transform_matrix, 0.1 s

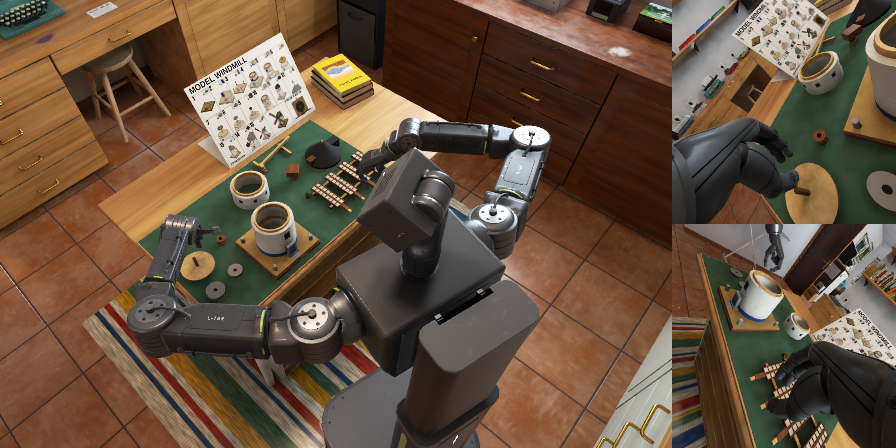R 501 -198 162, 0 0 -100, 65 76 0, 23, tips 12 21 105, 20 57 106, 5 58 106, -8 34 55, -18 33 49. L 598 311 121, -2 0 -100, -97 22 3, 17, tips 13 -26 103, 20 -55 104, 5 -56 104, -9 -34 55, -18 -33 49. Base. Camera -295 353 1226, 53 -29 -80, -51 -86 -3
right matrix: -0.764 0.646 0.001 0.501 0.646 0.764 0.001 -0.198 -0.001 0.001 -1.000 0.162; gripper: 0.023; thumb: 0.012 0.021 0.105; index: 0.020 0.057 0.106; middle: 0.005 0.058 0.106; ring: -0.008 0.034 0.055; little: -0.018 0.033 0.049
left matrix: -0.223 -0.974 -0.025 0.598 -0.975 0.223 0.005 0.311 0.001 0.025 -1.000 0.121; gripper: 0.017; thumb: 0.013 -0.026 0.103; index: 0.020 -0.055 0.104; middle: 0.005 -0.056 0.104; ring: -0.009 -0.034 0.055; little: -0.018 -0.033 0.049
base: 0.000 0.000 0.000

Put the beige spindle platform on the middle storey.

right matrix: -0.764 0.645 0.001 0.501 0.645 0.764 0.000 -0.198 0.000 0.001 -1.000 0.162; thumb: 0.012 0.022 0.105; little: -0.018 0.033 0.050
left matrix: -0.238 -0.971 -0.003 0.601 -0.971 0.238 -0.001 0.342 0.002 0.002 -1.000 0.089; gripper: 0.013; middle: 0.005 -0.056 0.105; ring: -0.009 -0.034 0.054
